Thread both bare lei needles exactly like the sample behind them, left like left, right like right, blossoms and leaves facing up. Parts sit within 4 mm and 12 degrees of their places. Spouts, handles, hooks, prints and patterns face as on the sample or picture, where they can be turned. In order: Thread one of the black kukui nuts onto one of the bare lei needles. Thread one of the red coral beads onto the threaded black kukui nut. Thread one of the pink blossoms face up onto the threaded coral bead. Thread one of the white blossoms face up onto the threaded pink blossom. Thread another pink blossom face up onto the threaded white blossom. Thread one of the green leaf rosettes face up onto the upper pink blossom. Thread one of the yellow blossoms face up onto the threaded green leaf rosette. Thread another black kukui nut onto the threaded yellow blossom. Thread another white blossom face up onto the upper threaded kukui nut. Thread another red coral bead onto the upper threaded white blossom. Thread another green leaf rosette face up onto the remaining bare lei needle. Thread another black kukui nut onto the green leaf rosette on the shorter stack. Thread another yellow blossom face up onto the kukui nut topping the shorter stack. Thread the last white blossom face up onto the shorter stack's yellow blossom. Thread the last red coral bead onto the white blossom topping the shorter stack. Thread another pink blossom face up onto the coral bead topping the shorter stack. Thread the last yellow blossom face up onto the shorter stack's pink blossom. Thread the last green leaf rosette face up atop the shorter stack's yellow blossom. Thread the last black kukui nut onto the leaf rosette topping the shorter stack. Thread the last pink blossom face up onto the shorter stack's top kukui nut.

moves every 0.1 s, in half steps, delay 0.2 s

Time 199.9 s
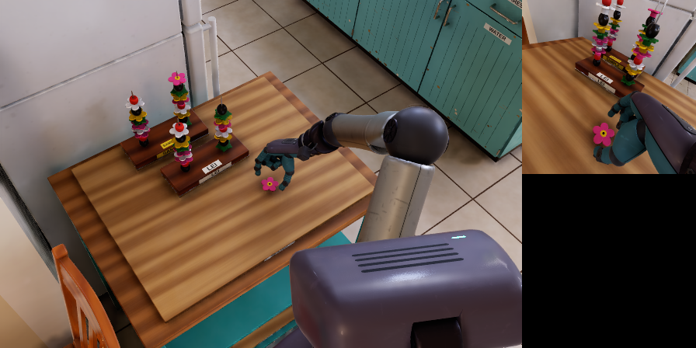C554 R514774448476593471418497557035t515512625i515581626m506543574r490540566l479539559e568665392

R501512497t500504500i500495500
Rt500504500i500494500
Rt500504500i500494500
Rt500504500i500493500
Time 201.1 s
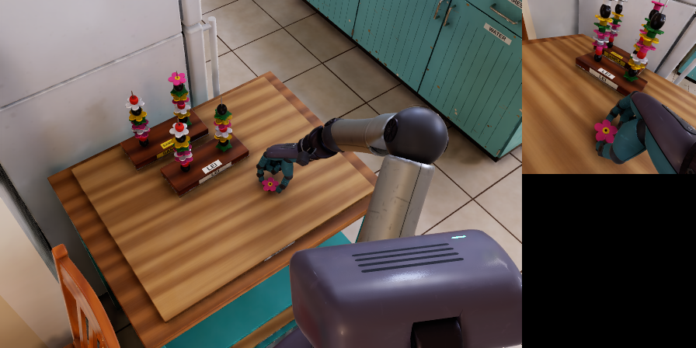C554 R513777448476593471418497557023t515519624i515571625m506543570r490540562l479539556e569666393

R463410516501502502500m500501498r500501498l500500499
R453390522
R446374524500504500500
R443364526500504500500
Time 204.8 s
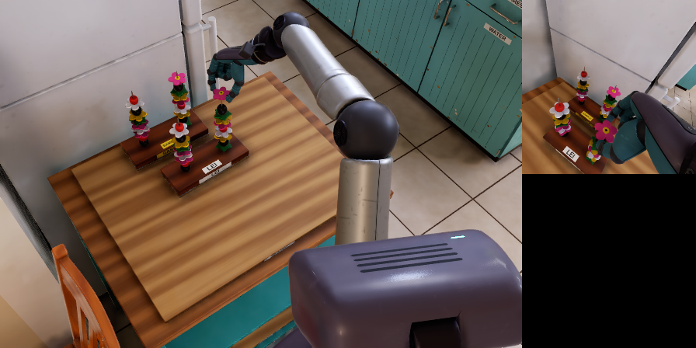C554 R483725474473593473423496564022t515520624i515570625m506544566r490541559l479540554e547661390

hold
hold
hold
hold
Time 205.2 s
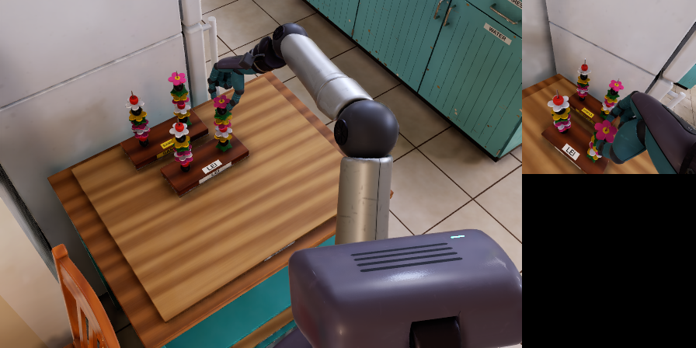C554 R483730473473593473423496564022t515520624i515570625m506544566r490541559l479540554e548661391

Rt500504500i501496500r500501500
R502496499t500501500i500499500r500501500
R502492499t500499500i500501500r500499500
R503486501t500497500i500503500r500499500
R508474502t500495500i500505500
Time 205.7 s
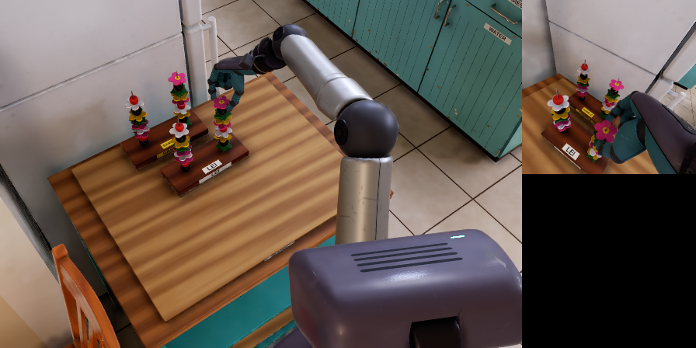C554 R483730474473593473423496564023t515520624i515570625m506544566r490542559l479540554e548661391

R517460504t500489500i500513500m500499504r500500502l500500502
R536448501t500492500m500499505l500499504
R555440497m500500506
R570440495m500500504r500500502l501499503
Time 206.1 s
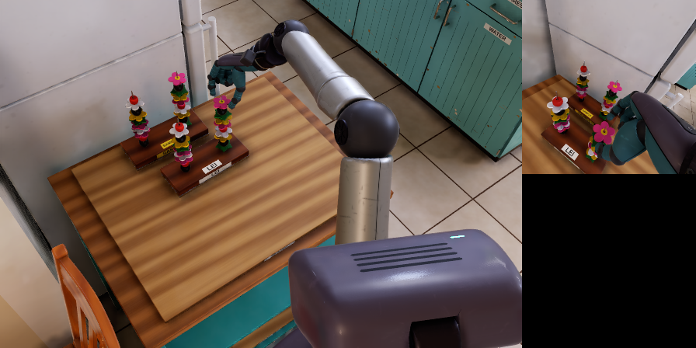C554 R485726474473593473423496564036t515511624i515580626m506544568r490541561l478540555e548660390

R573442493
R564450494m500500501r500500502
R552460494m500500501r500500502l500500501
R537470496
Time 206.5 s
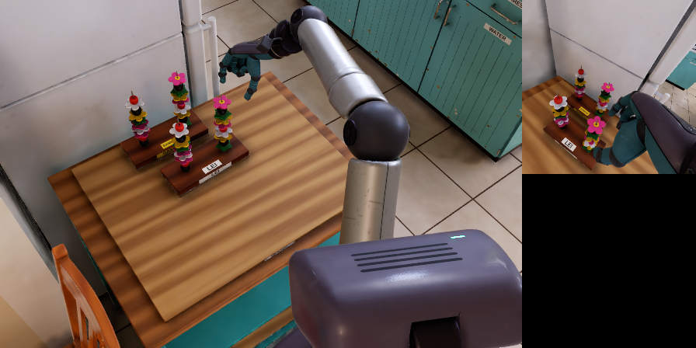C554 R495717474473593474423496564040t515509624i515584625m506543573r490540563l479539559e552658387

R526480496r500500502
hold
hold
hold
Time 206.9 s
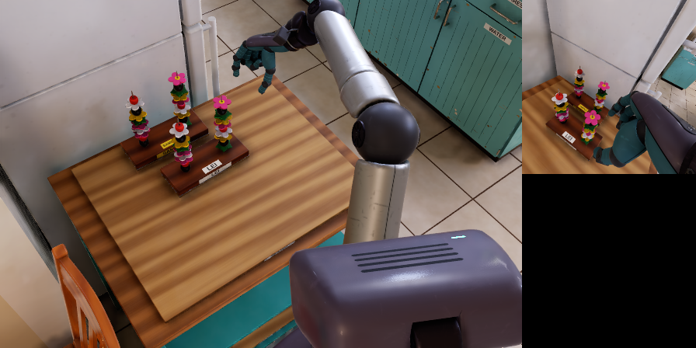C554 R501713473473593474423496564040t515509624i515584625m506543574r491540565l479539560e554657386

hold
hold
hold
hold
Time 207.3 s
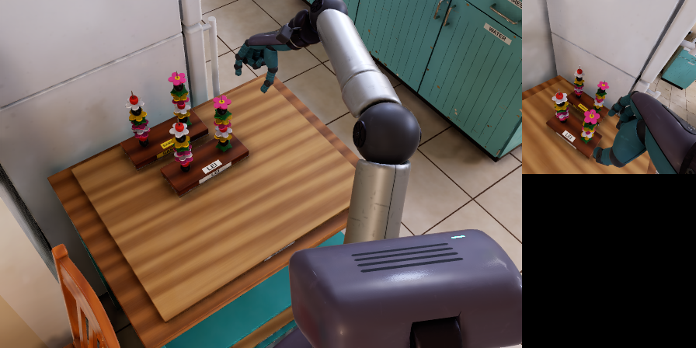C554 R501712473473593473423496564040t515509624i515584625m506543574r491540566l479539560e554657386

hold
hold
hold
hold
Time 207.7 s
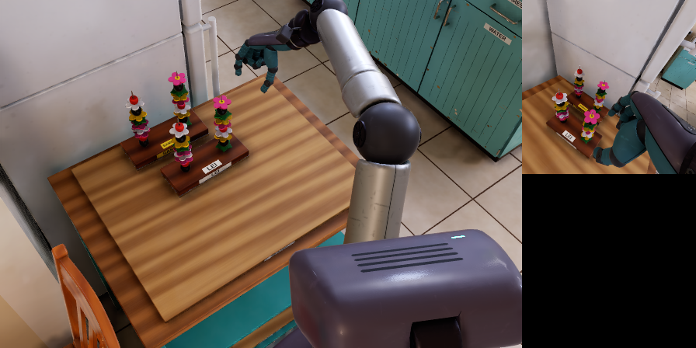C554 R501712473473593473423496564040t515509624i515584625m506543574r491540566l479539560e554657386

hold
hold
hold
hold
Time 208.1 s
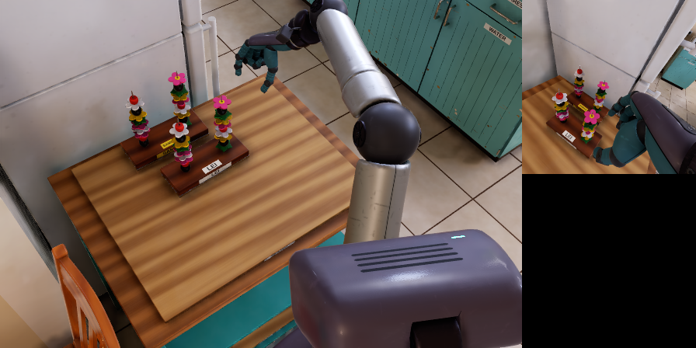C554 R501712473473593473423496564040t515509624i515584625m506543574r491540566l479539560e554657386

done
